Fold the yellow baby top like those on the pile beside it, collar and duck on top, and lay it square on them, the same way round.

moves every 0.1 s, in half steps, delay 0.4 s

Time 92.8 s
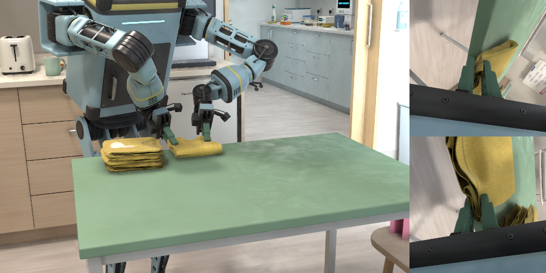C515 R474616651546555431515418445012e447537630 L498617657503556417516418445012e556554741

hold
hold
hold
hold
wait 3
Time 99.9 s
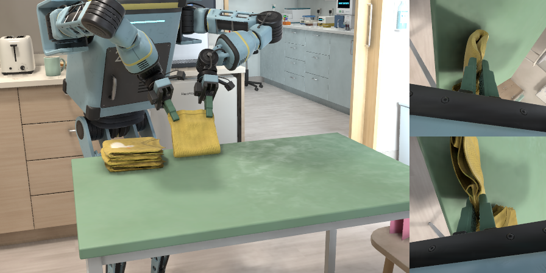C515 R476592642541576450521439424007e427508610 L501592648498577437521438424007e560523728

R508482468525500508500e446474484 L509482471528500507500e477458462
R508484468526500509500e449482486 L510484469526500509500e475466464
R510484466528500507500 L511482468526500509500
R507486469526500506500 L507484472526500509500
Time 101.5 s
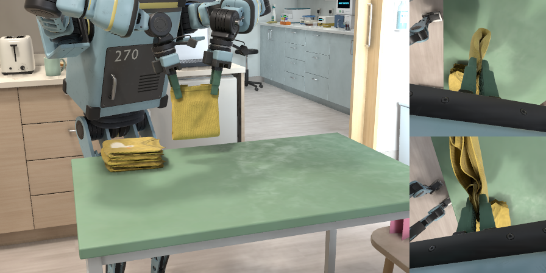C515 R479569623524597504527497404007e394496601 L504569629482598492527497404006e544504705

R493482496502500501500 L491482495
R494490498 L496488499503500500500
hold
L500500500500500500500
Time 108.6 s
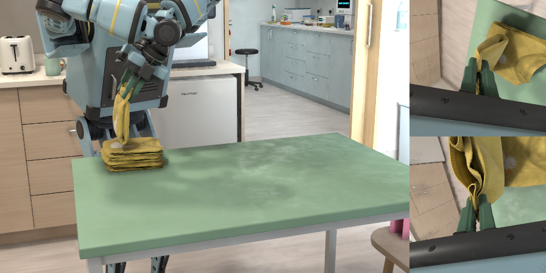C515 R445566599443582506581555522007e402499602 L437566623454582467581554522006e514488688

L503502500e529562496
Le528566497
Le521568497
Le515568497
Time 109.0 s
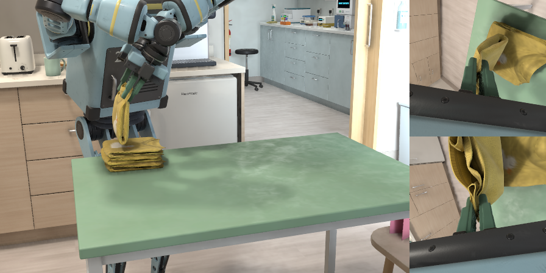C515 R445566599443582506581555522007e402499602 L436566623454582467581554522006e519496688

L500500500e511570499
L502504501e507574498
Le501574498
L500502500e494576501
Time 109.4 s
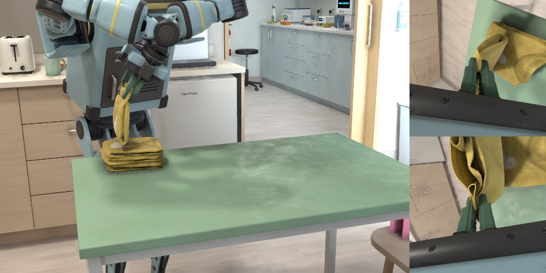C515 R445566598443582506581555522007e402498602 L436566623453582467581555522006e524510687

R497498500 L496500499500498500500e488556498
R490500500 L488502498e487526494
R483502499 L484502497
R480500496 L483500496500500500500
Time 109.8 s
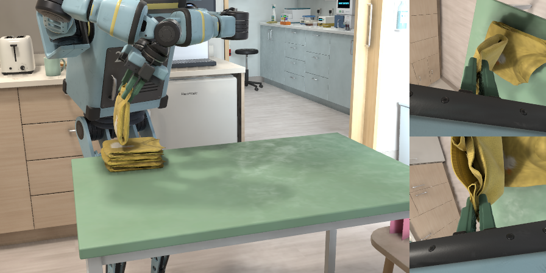C515 R445566599443582506581555522007e402498602 L437566623453582467581555522006e525526687

R483500496 L483500496
R483502496 L483502496
R483500496 L483500496
R483500496 L480502496
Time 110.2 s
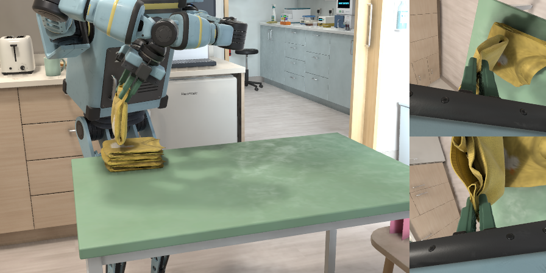C515 R442566598443582506581555522007e399498601 L434566623454582467581555523006e522530686

R483502496 L483502496
R483502496 L484502497
R484502497 L485502496
R487504497 L485504496
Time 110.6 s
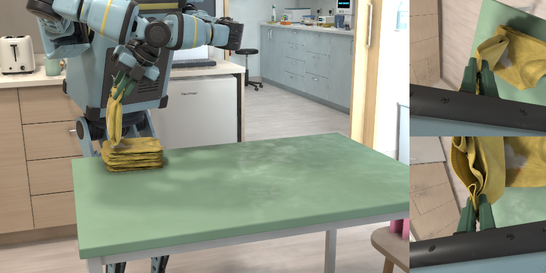C515 R438567597443582506581554522007e396498601 L430567622454582467581555523006e519530684

R488506495 L488504495
R487506497 L487506497
R488506498 L490508497
R491508498 L493508499
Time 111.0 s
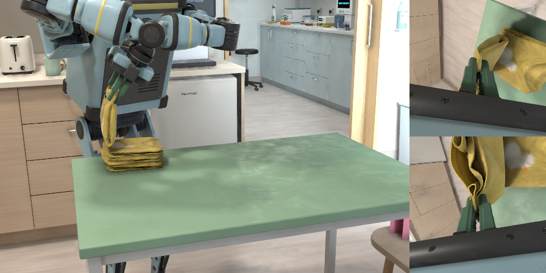C515 R435567597443582506581554522007e392499600 L426567621454582467581555523006e516530683

R498510499 L498508499
R503510500 L503510500
R507508501 L507510501
R510508503499498502500 L510508503
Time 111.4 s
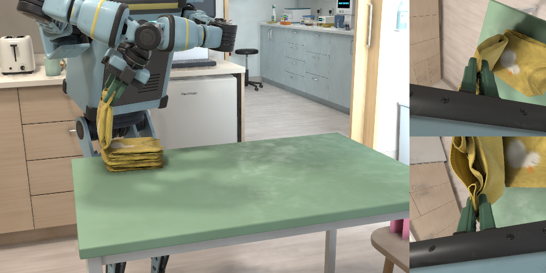C515 R432569596443582506581555522007e390499600 L424569620454582467581555523006e514531682

R516508506 L515508504499500502500
R521508507500500503500 L521508507500500503500
R525506508499500504500 L525506508499500504500
R528506507499500504500 L528506507499500504500
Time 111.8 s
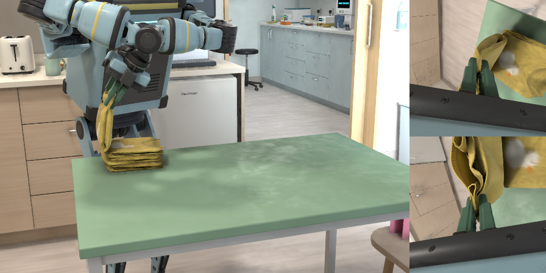C515 R433571596443582505581555522007e392500600 L425571621454582467581555523006e515532683

R528506507 L526506509499500504500
R525508508500500503500 L526508509
R525510508499500504500 L525510508500500503500
R525512508 L525512508499500504500e524506518
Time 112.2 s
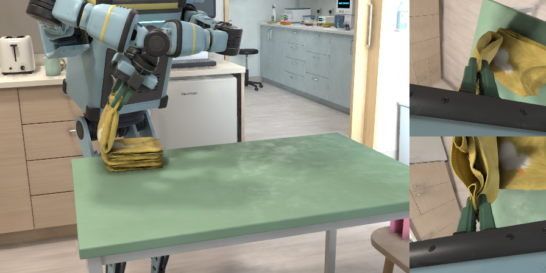C515 R439572598441580505579557522007e399502600 L430572622451581467579557522006e520535686

R523512506497500503500 L525514508
R523512506497500503500 L523514506500500503500
R522514505499498504500 L521514507499500504500
R520514504 L521514507
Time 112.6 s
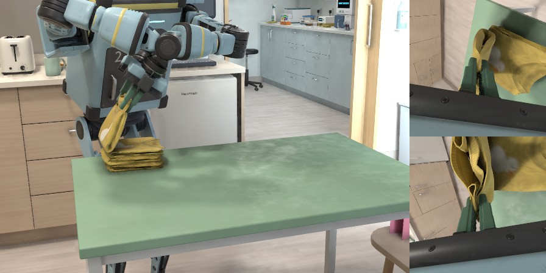C515 R444574599439579505578559522007e405504602 L436574624449579466578559522006e526537689

R519514505500500503500 L518516507500500503500
R516514506497500503500 L517514504500500503500
R516516506 L517514504
R516514503500500503500 L516514506497500503500
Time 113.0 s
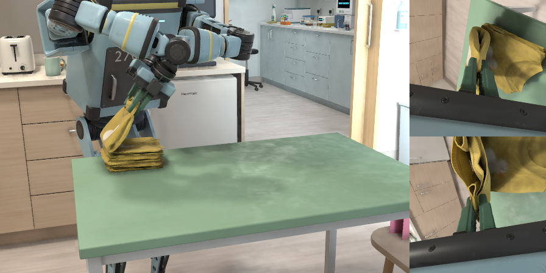C515 R449577601437577504576561522007e412506603 L441577625448578466576561521006e530539693

R516514503500500503500 L513516506
R512514505 L513516503500500503500
R510514503499500502500 L512514502500500503500
R512512502499500502500 L510512503
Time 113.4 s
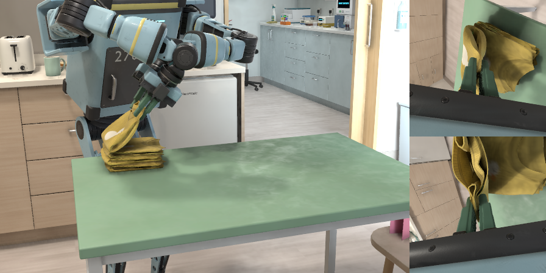C515 R453580602435576504575563521007e417509605 L444581626446576465575563521006e533542696

R509510502 L507510504
hold
hold
hold
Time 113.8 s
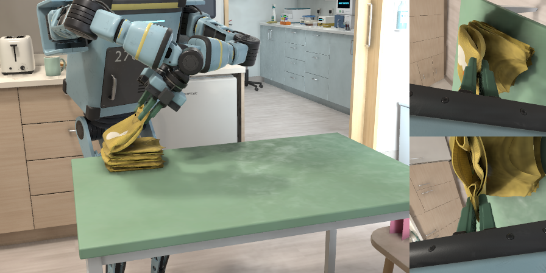C515 R455583602434575503574564520007e420512606 L447584627445576465574564521006e535545699

hold
R500500500500500503500
hold
hold
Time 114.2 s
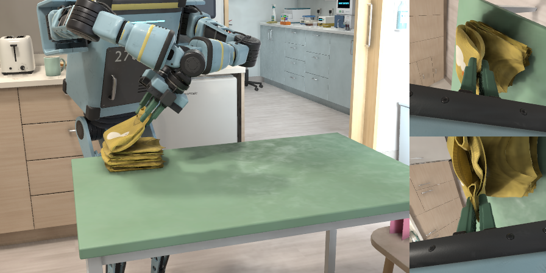C515 R456584602434575503574564521007e421512606 L447584627445576465574564521006e535545699

hold
hold
hold
R503504500 L504504501499500502500
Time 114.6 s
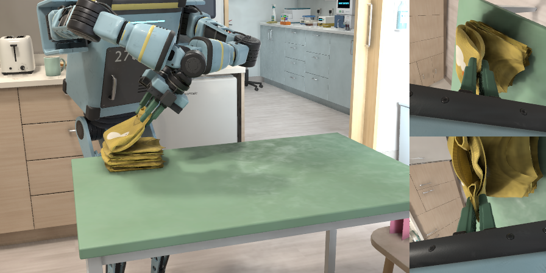C515 R456584602433575503573565521007e421513607 L447584627445576465574564521006e535545699

R506508502 L506508502
R507512504499500502500 L509512502500500503500
R510512503 L509514502
R512516502500500503500e521508512 L510516503499498504500
R510520503499498504500 L510518503
R510520503 L512522505500500503500
R510522503499500502500 L510522503500500503500
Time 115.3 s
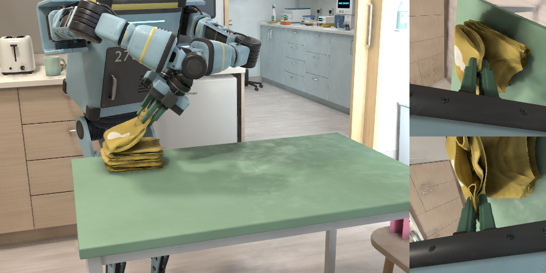C515 R457586603433574503573565520007e423514608 L449586627444575465573565520006e536547701

R512522502499500504500 L510522503497500503500
R509524502 L510524503497500503500
R509522502 L509524502499500504500e505510509
R506522502499500502500 L507522501
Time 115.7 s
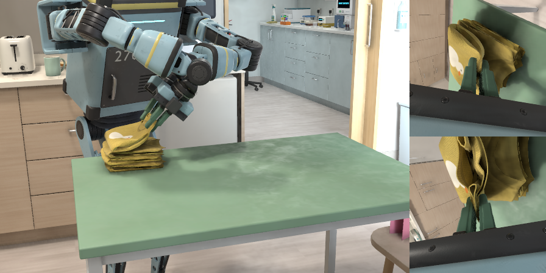C515 R459590603432573502572567520007e428517610 L451591628442573464572567520006e537550704

R506522502497500503500 L506522502500500503500
R506520502499500504500 L506522502500500503500
R504520501 L504520501500500503500
R503518500499500502500 L502518501
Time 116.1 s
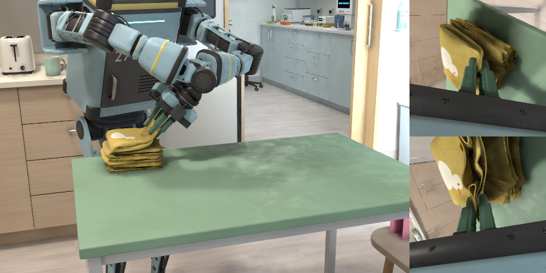C515 R461595604430571502570568520007e431522612 L453595628440571463570569520006e538553706

R501516498499500502500 L502516501499500502500
R501514498 L503518500
R501510498 L501516498
R498508499500498500500
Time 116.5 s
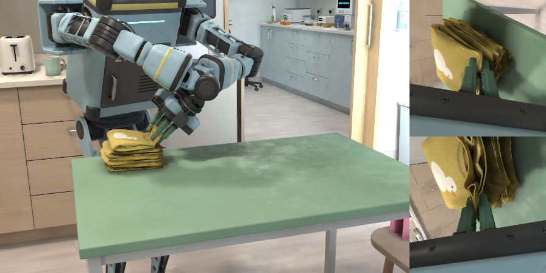C515 R462600604428570502569570519007e434526615 L454599629439570463569570519006e538555708

hold
hold
hold
hold
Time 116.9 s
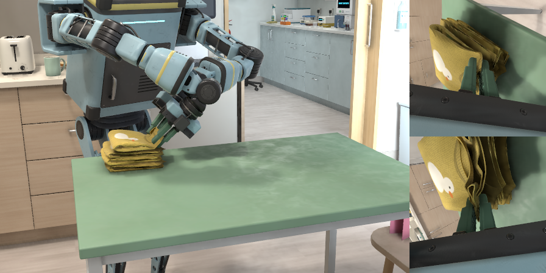C515 R463601605428569501568571519007e435527616 L454600629438569463568571519007e539556709

hold
R497502497 L497508497501500498500
R497498497501502498500 L496504499
R494496498 L494502498
R493494499 L493500499501502498500
R493496499498502499500 L493500499
R494500498 L493500499
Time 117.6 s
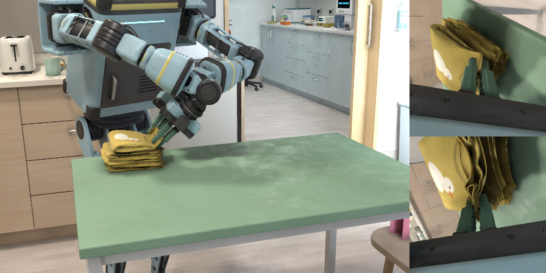C515 R462601605427569501567571519007e435527615 L454600629438569463568571519007e539556709

R494500498 L494502501500502500500
hold
hold
hold
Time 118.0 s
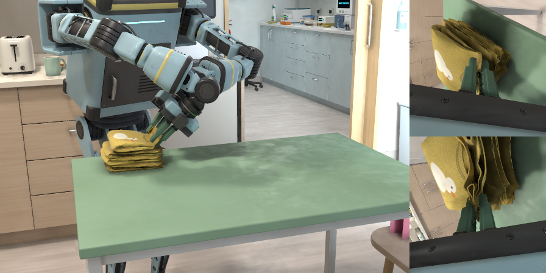C515 R461600604428569502568571518007e433526614 L453600629438569463568571519006e538556708

hold
R496500499500502500509 L496500499501500498509
R493496499500502500521 L493496499501500498522
R491492498 L488494498
R490494497502500501512 L491496498500500500520
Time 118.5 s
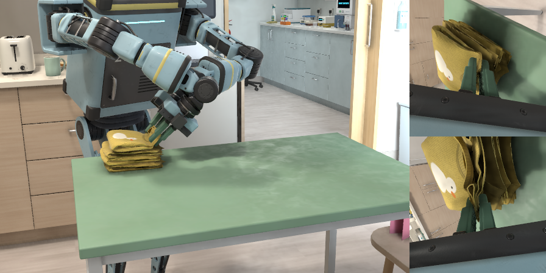C515 R461600604428569502568571518007e433525614 L453600629437569464568571518006e538556708

R491490495 L490494497
R493492496500500500510 L493496496501500498510
R493492496 L490494497
R493492499 L494496498500500500500
